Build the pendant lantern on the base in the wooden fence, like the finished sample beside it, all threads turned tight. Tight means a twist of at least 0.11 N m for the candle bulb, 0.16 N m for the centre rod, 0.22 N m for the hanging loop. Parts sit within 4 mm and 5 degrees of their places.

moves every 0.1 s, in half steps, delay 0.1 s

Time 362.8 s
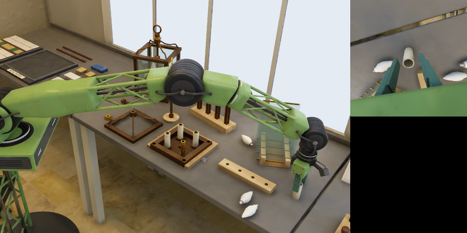C533 R622747510500600500434500425046e514644526

hold
hold
R500500500500500500476
R500500500
hold
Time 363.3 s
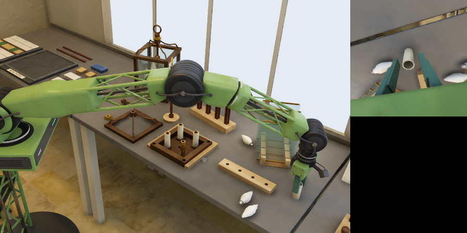C533 R622748510500600500434500425043e514645526

hold
hold
hold
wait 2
R499482501
R491462505500498500500
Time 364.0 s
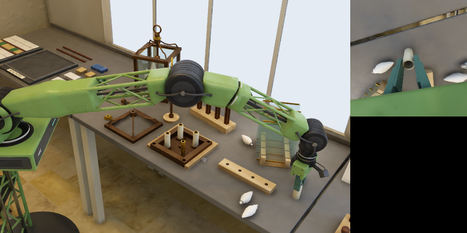C533 R622748510500600500434500425025e514645526

R471450516500496500500
R449454527500494500500
R434462536500490500500
R427470540500490500500
R421480545499488501500
